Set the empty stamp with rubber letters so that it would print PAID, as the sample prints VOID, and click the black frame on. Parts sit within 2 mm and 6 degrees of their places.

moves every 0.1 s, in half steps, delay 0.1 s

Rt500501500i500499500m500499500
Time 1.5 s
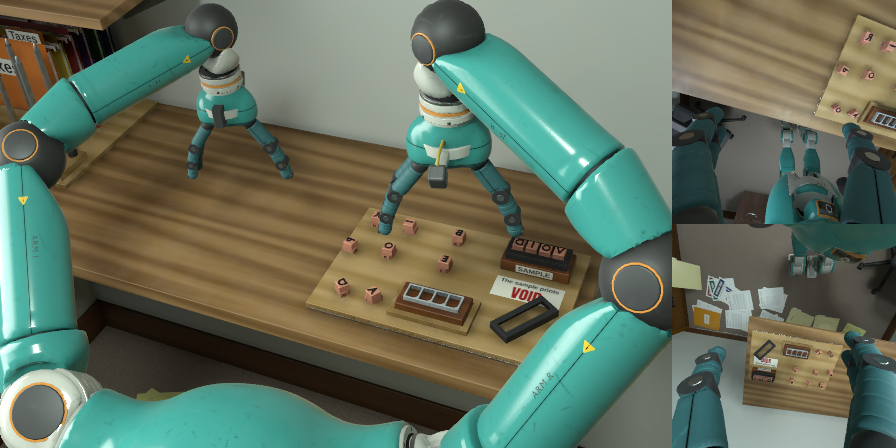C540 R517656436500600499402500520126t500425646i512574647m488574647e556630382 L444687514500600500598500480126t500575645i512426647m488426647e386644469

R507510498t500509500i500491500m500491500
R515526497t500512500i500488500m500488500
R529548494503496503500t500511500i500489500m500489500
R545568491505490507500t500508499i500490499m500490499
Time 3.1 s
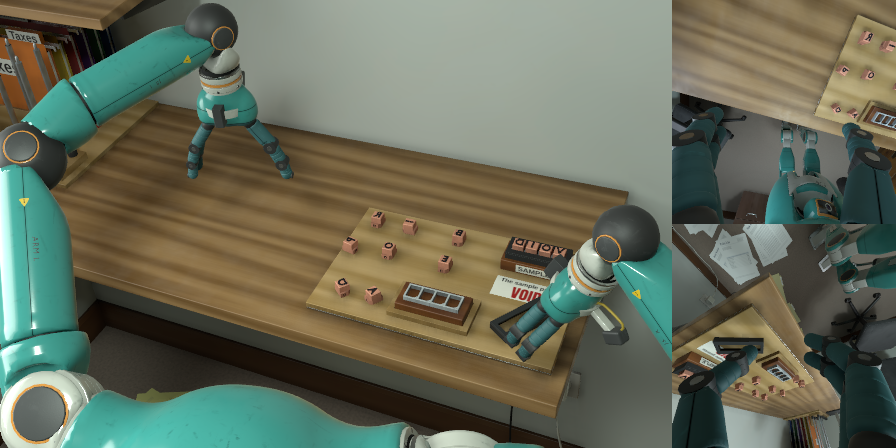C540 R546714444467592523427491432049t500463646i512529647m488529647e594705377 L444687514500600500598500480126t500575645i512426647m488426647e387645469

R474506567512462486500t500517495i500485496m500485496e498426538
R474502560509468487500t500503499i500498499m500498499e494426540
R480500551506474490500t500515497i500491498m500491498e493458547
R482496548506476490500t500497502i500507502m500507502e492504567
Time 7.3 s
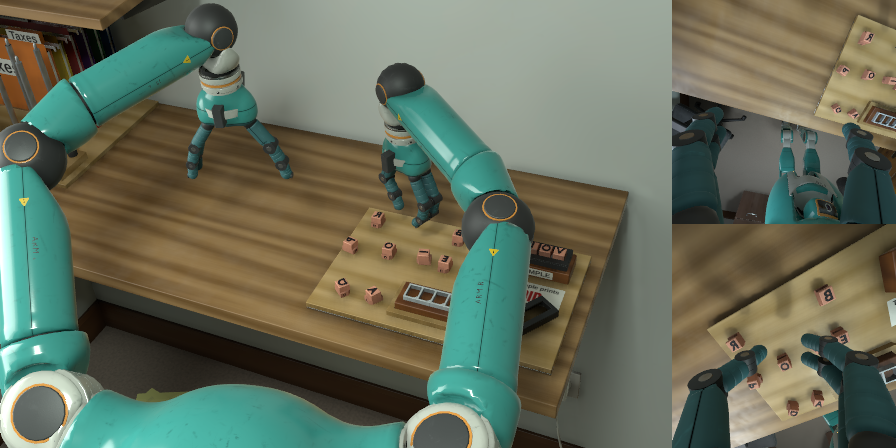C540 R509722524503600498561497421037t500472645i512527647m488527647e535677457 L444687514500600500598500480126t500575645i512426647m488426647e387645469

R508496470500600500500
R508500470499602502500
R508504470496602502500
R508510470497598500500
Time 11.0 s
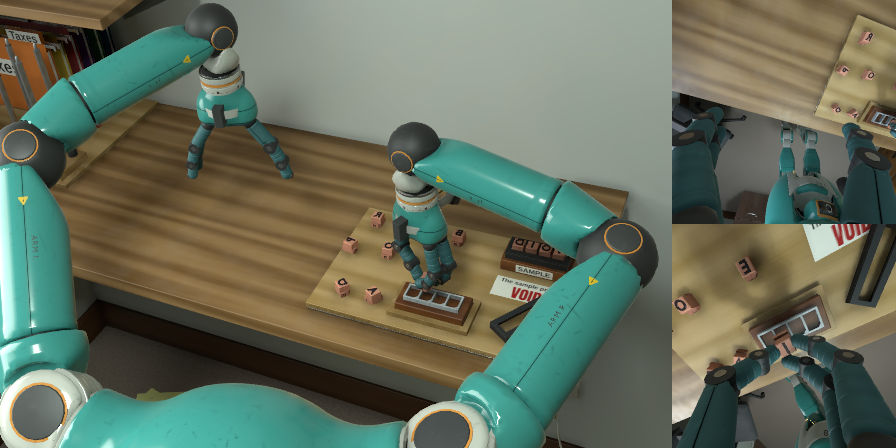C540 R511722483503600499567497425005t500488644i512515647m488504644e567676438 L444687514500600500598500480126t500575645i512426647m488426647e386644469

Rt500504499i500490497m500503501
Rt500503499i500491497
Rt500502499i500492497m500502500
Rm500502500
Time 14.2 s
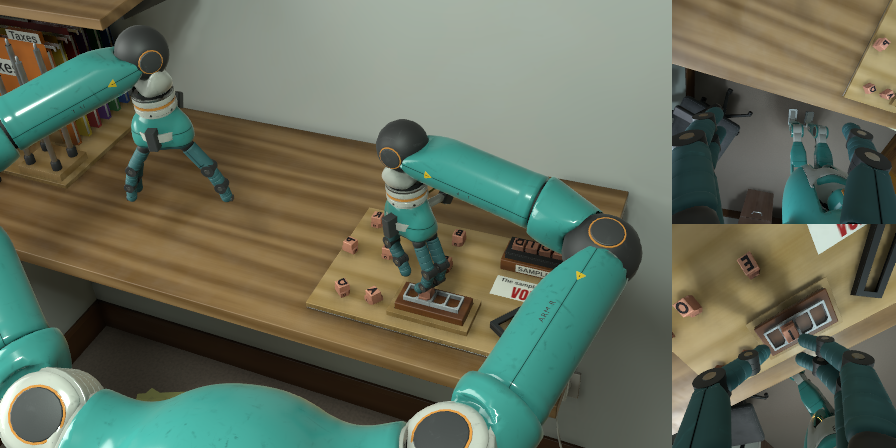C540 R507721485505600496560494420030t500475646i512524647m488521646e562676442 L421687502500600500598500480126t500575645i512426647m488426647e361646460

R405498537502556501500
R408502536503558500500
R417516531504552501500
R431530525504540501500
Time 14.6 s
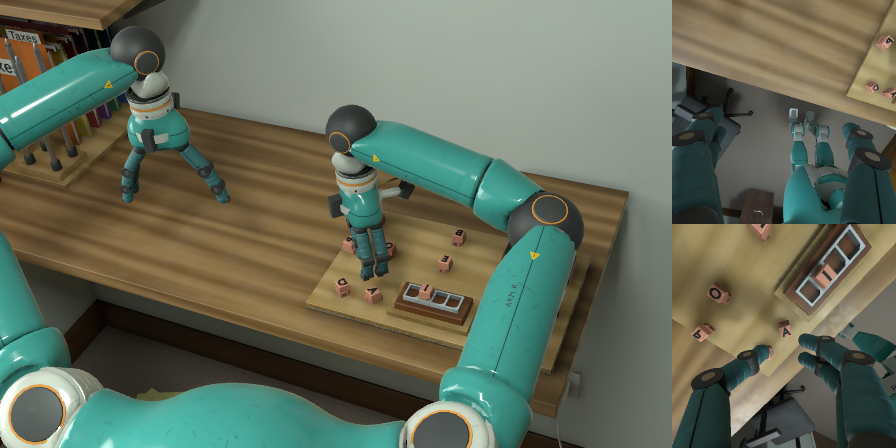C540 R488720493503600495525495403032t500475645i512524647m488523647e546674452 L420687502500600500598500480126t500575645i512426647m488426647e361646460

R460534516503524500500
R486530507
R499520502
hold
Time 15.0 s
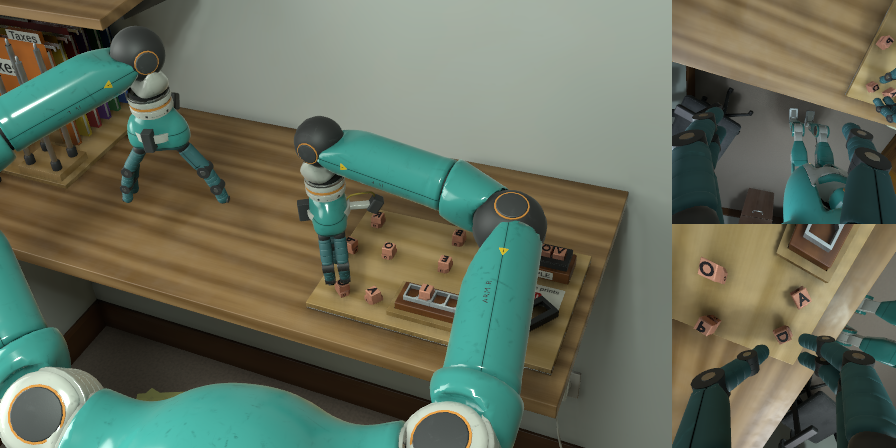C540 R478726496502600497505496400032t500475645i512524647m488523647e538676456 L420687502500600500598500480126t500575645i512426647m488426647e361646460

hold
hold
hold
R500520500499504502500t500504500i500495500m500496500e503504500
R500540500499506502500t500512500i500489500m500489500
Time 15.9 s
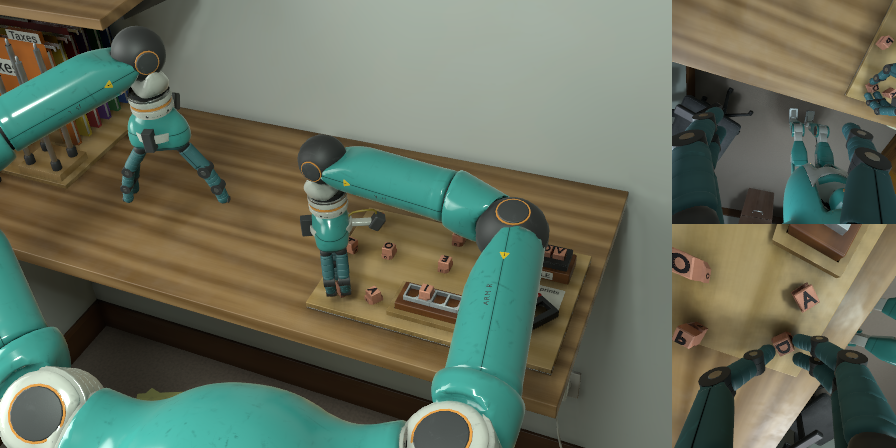C540 R478734496502600496503496400020t500481645i512518646m488517646e539680456 L420687502500600500598500480126t500575645i512426647m488426647e361646460

Rt500503500i500497500m500497500
R500498500t500503499i500497499m500497499
R500486500t500507497i500493497m500495498
R501468498500502500500t500513494i500489495m500490496
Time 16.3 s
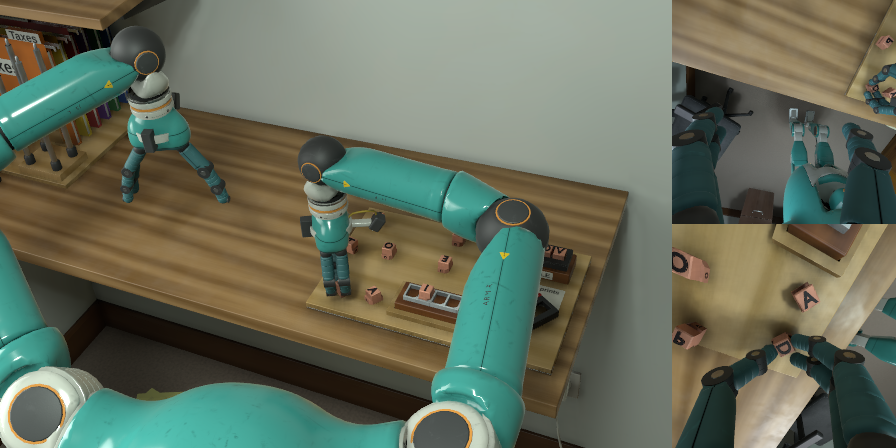C540 R478734496501600496503496400013t500485645i512516647m488514646e539680456 L420687502500600500598500480126t500575645i512426647m488426647e361646460

R504444498500516500500t500513494i500488495
R512432495500532500500t500512495i500487495m500493497
R540444487500552500500t500510496i500486495m500497499
R568466480500568500500
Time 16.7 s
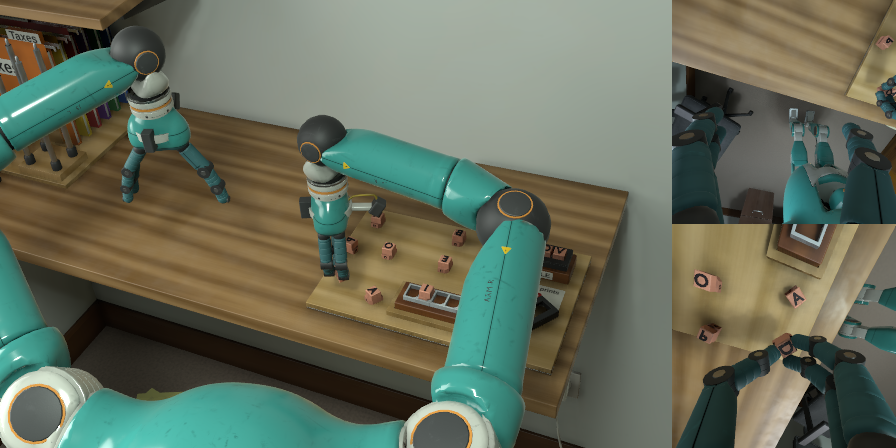C540 R479723496501600497491497400005t500488643i512516646m488505643e539674455 L420687502500600500598500480126t500575645i512426647m488426647e361646460

R585484476500574500500t500510496i500485495
R589496474498572499500m500498500
R582506476497562500500
R568510480499546502500t500511496i500484494
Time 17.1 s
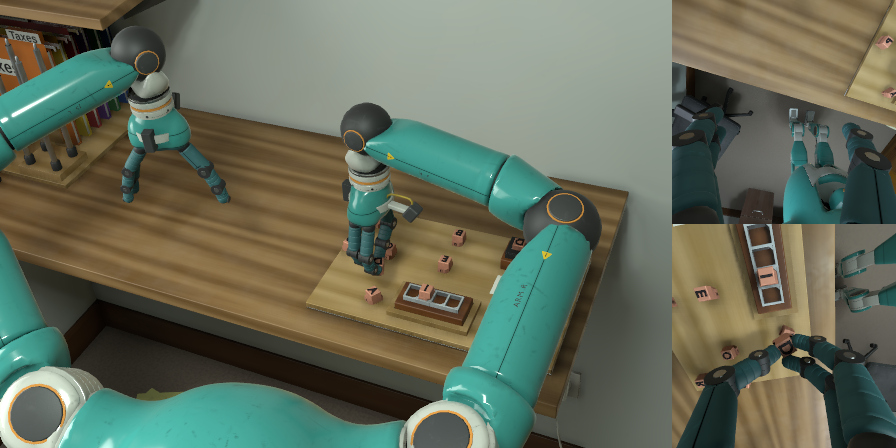C540 R496719491500600497442497419005t500489643i512516647m488505643e554671447 L420687502500600500598500480126t500575645i512426647m488426647e361646460

R544516486500526500500
R522520493498508499500
R507514498t500509496i500486495
Rt500508497i500488496m500499500
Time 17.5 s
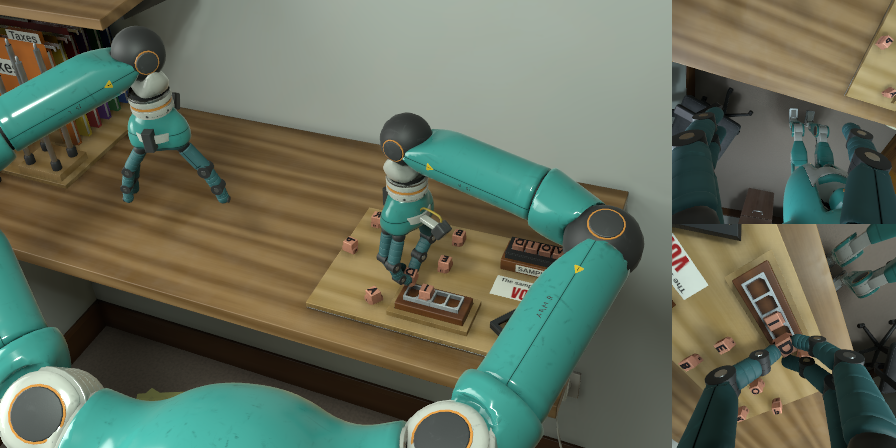C540 R506722488498600497425497434004t500489644i512516647m488504643e563672440 L420687502500600500598500480126t500575645i512426647m488426647e361646460

Rt500507497m500501500
Rt500506498i500489496
Rt500505498m500501500
R500500500t500504499i500490497
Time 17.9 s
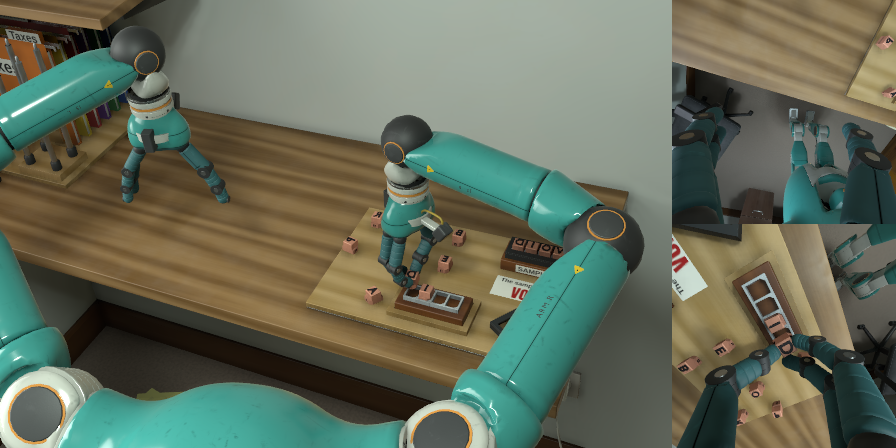C540 R507722487499600496425497434005t500488644i512516647m488505643e563673441 L420687502500600500598500480126t500575645i512426647m488426647e361646460

Ri500488496
hold
R502502501500502500500t500504498i500491497m500502501
R505508504493508502500t500504498i500493497m500503501
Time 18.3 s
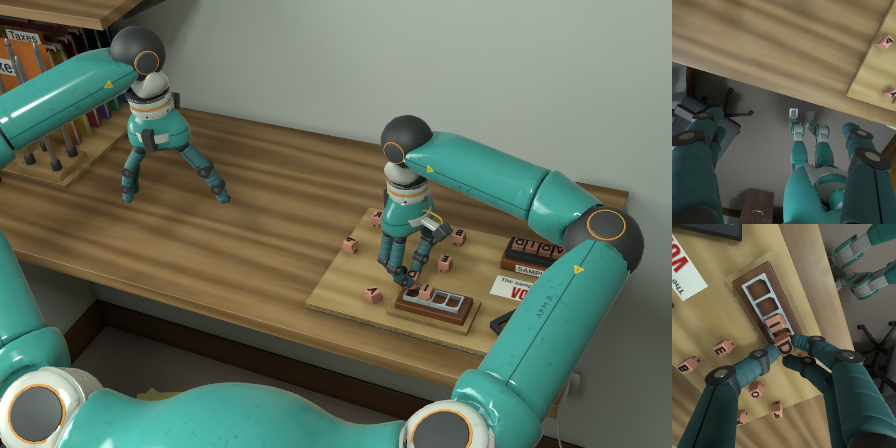C540 R507722487499600496425497433006t500487645i512515647m488505643e563673441 L420687502500600500598500480126t500575645i512426647m488426647e361646460

R505514507487512502500t500503499i500493498
R502518504490508502500m500502501
R502518501t500505498i500491497m500500501 L500500500
R501514498t500506498m500499500
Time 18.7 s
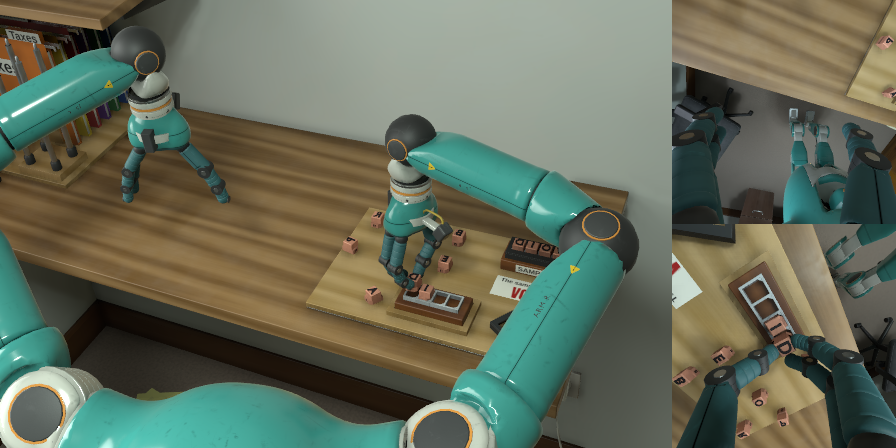C540 R507724488497600491422492438008t500486645i512515647m488508644e562674442 L420687502500600500598500480126t500575645i512426647m488426647e361646460

R500512500
R500512500i500492497e503500497
R500516500t500504499m500500501e500500500
Rt500503499i500493498m500501501
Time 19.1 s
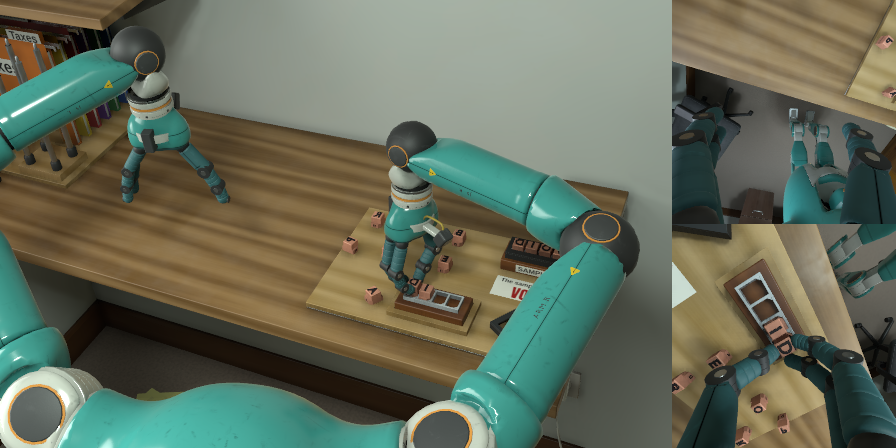C540 R507728488497599490422492439007t500487645i512515647m488507645e563675442 L420687502500600500598500480126t500575645i512426647m488426647e361646460

hold
Rt500502499i500493498m500502500
Rt500501500i500494498
Rm500502500
Ri500492497m500501500
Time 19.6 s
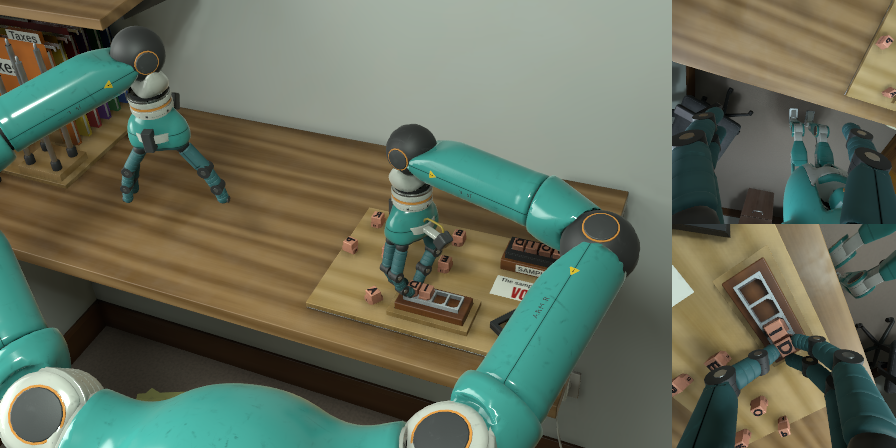C540 R507729488497600490422492439009t500487645i512516647m488509645e563675442 L420687502500600500598500480126t500575645i512426647m488426647e361646460

Rt500502499i500494498m500499500
R502506501t500501500i500498500m500499500
Rt500499500i500501500m500501500
Rt500497500i500502500m500503500
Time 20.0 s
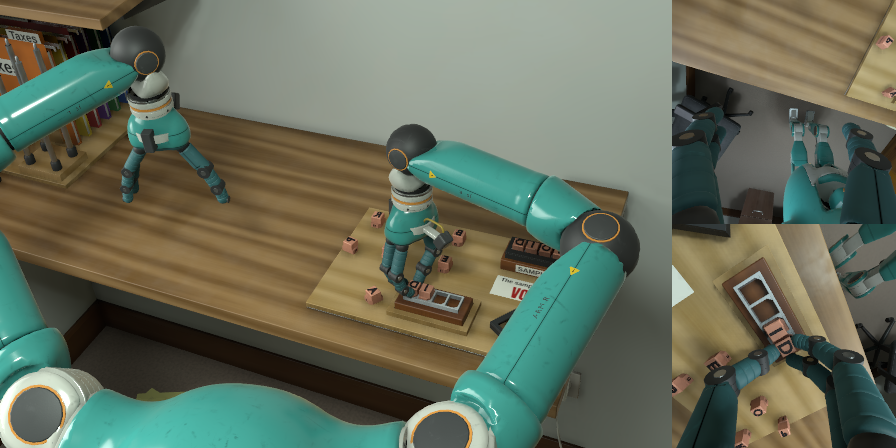C540 R507729488497600490422492439009t500487645i512516648m488509645e563675442 L420687502500600500598500480126t500575645i512426647m488426647e361646460

R500502500t500495500i500503499m500504500
R500492500t500494500i500504499m500505500
R497476500t500487501i500509499m500511500
R479458503504494501500t500491501i500506500m500511501
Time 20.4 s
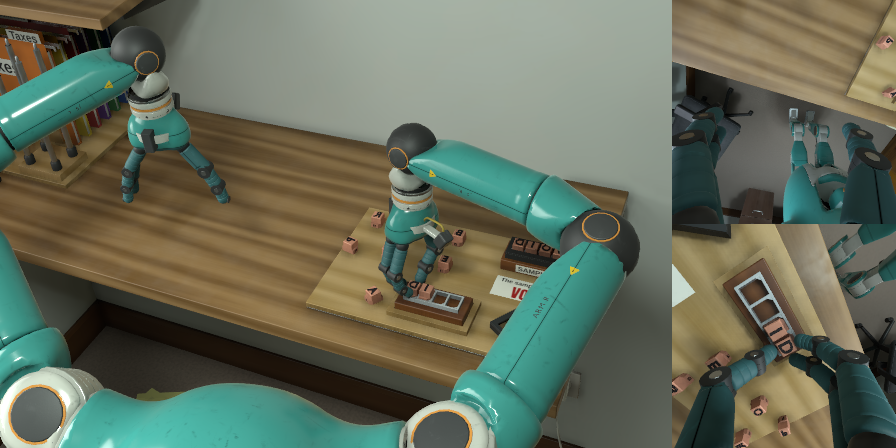C540 R507727488497599490422492439017t500483644i512520647m488513645e563675442 L420687502500600500598500480126t500575645i512426647m488426647e361646460

R458454503507488501500i500503500
R438484504510478501500
R434516506511472502500
R454534505509480502500
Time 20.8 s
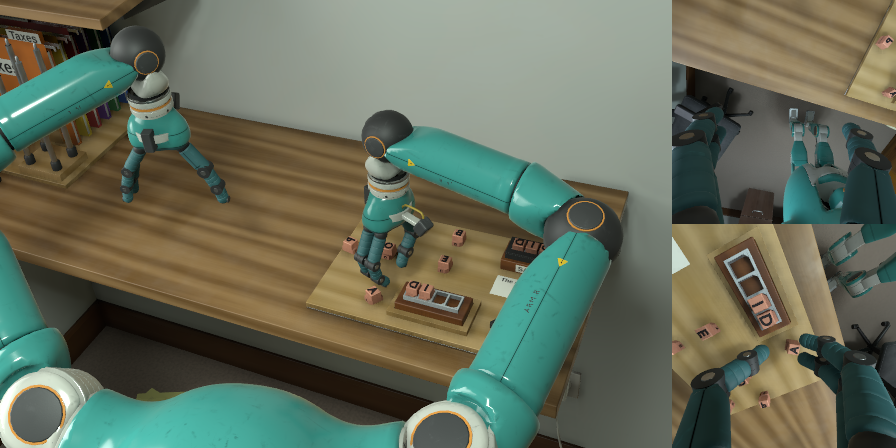C540 R499721489497600495428494431032t500475645i512525647m488523646e558672444 L420687502500600500598500480126t500575645i512426647m488426647e361646460

R480532501
R497520500
R500506500
hold
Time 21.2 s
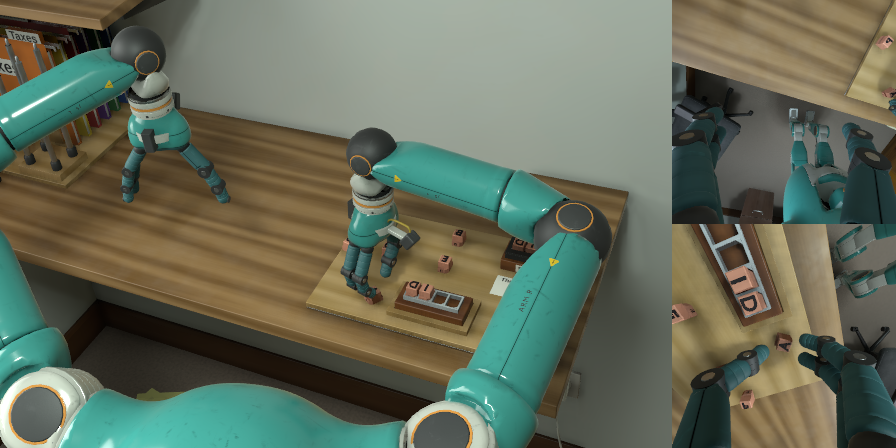C540 R493727490496600498434496425032t500475645i512525647m488523646e556675447 L420687502500600500598500480126t500575645i512426647m488426647e361646460

hold
hold
R500522500500490500500t500508500i500492500m500492500
R501542498501484498500t500502500i500499500m500499500
R501536498501488498500t500507498i500495499m500495499
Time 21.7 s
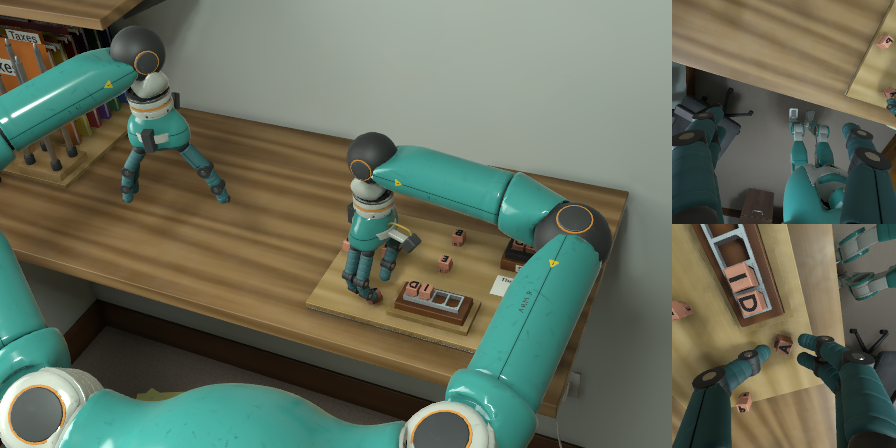C540 R493729490496600498436496423030t500476645i512523647m488522646e556676447 L420687502500600500598500480126t500575645i512426647m488426647e361646460

R500518500500496500500t500505500i500495500m500496500
R498508499t500504500i500495500
Rt500503501i500496500m500497501
Rt500500501i500499500m500500501
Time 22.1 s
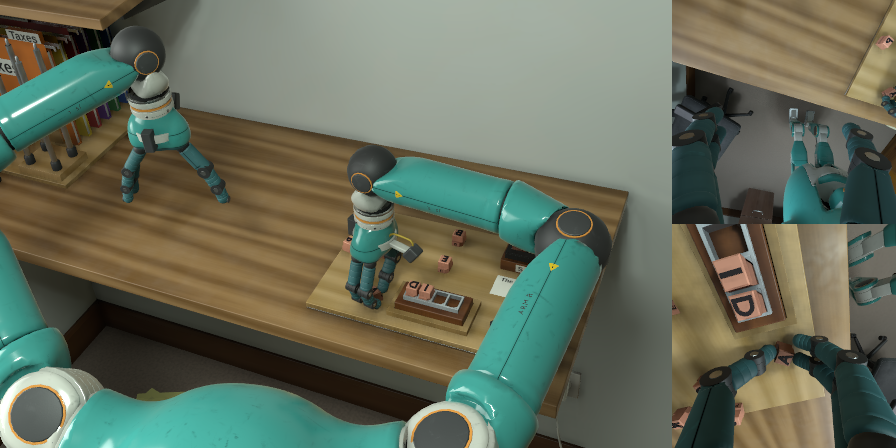C540 R493734489497600498440497420017t500483645i512517647m488516646e556678447 L420687502500600500598500480126t500575645i512426647m488426647e361646460

R500496500t500506498i500495499m500495499
R500482500t500513495i500490497m500490496
R503462500500498500500t500516493i500487496m500487495
R513436498500482500500t500513494m500487495
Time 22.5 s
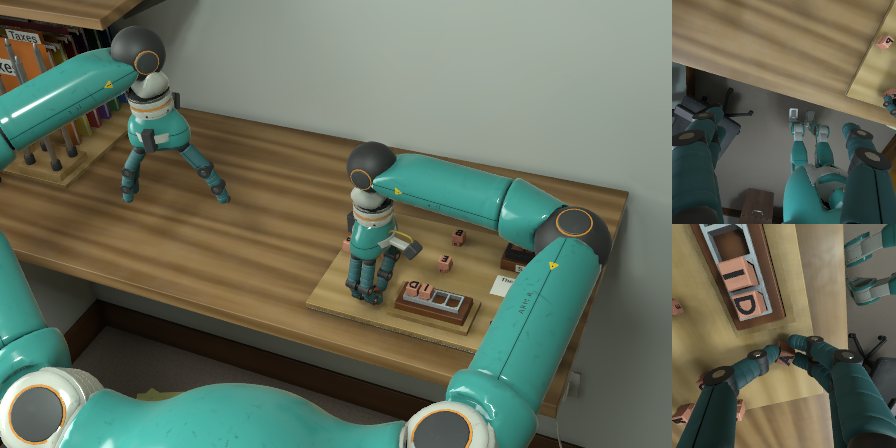C540 R493732489497600498440497420009t500487644i512510645m488515647e556678447 L420687502500600500598500480126t500575645i512426647m488426647e361646460

R528424492500464500500t500510496i500495498m500485495
R558446482500446500500t500508497i500499500m500488496e533474468
R586478474500438500500t500505498i500502501m500489496
R596496472500442500500t500504499i500504502m500490497
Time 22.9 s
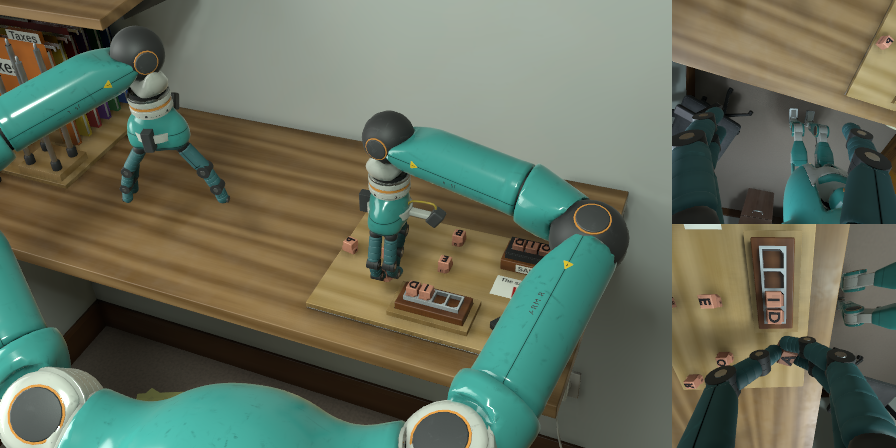C540 R500720487497600497462497408004t500489644i512504643m488516647e560672443 L420687502500600500598500480126t500575645i512426647m488426647e361646460

R586508474498454499500t500502499i500504501m500491497
R558516482500472497500t500502500i500504502m500492498
R531522492500488497500t500501500i500504501m500494498
R510514498500496500500i500503501
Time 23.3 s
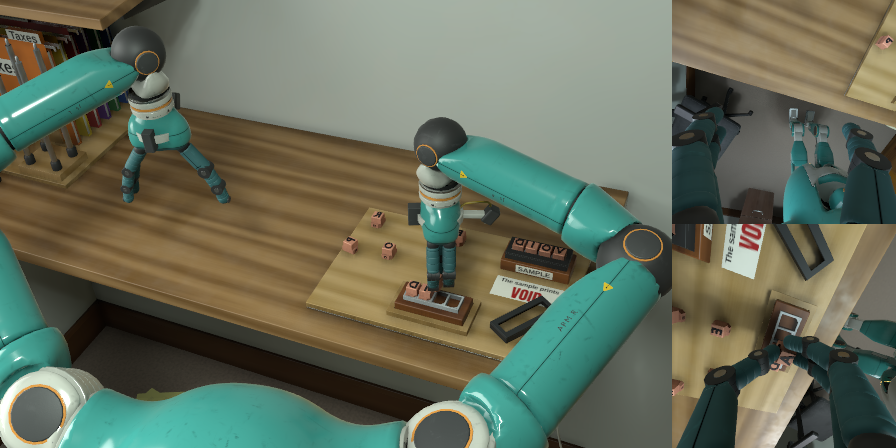C540 R518721482499600497496497400008t500487645i512508645m488516647e571674433 L420687502500600500598500480126t500575645i512426647m488426647e361646460

R503506500t500502499i500503501m500495498
Rt500501500m500496499
hold
Rt500502499
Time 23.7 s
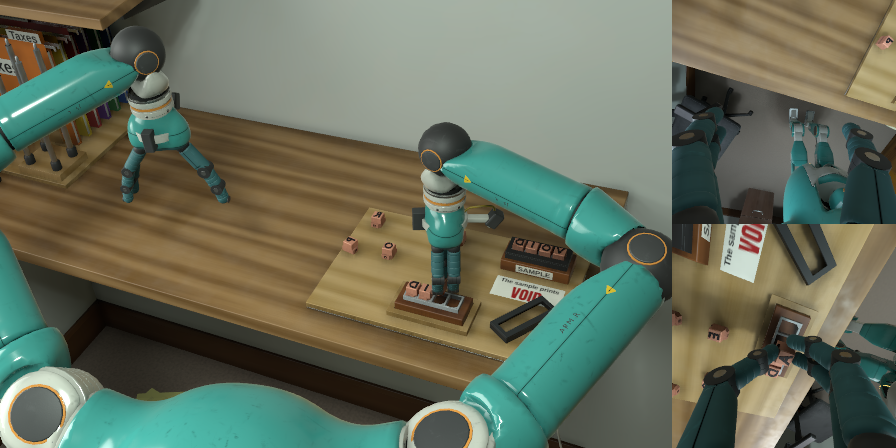C540 R519723482499600497497497400011t500486646i512511646m488515647e573675432 L420687502500600500598500480126t500575645i512426647m488426647e361646460

hold
Rt500502499i500501500
hold
Rt500503499i500499500m500495498
R502506501500498503500t500504499
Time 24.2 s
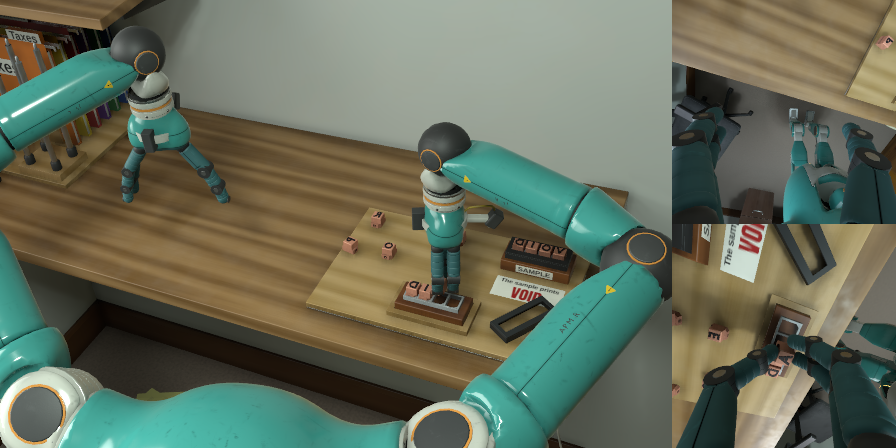C540 R519723482499600497497497400011t500485645i512512646m488515647e573675432 L420687502500600500598500480126t500575645i512426647m488426647e361646460

R502514501499496504500m500494498
R502518501500496503500t500505498
R500516500t500504499
R500514500t500503499m500496499
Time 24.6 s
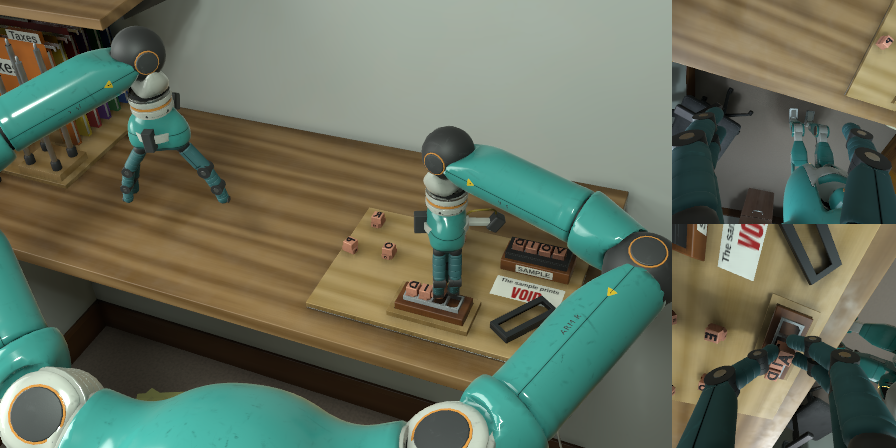C540 R519725482497600496499496400010t500486645i512511646m488515647e573676432 L420687502500600500598500480126t500575645i512426647m488426647e361646460

R500512500t500502499i500501500
R500514500
R500514500t500501500m500497499
hold
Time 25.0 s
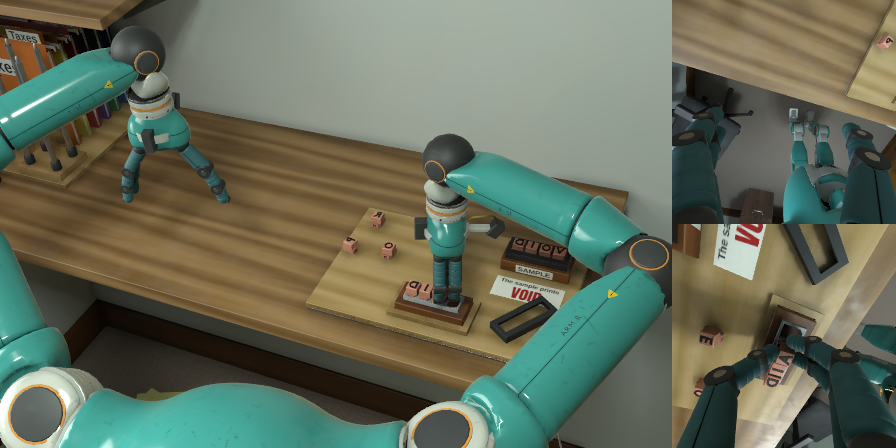C540 R519728482497600497499497400011t500486645i512511646m488515647e574678431 L420687502500600500598500480126t500575645i512426647m488426647e361646460

Rt500503499m500495498
R500502500t500503499m500496499
Rt500502499i500501500m500497499
hold
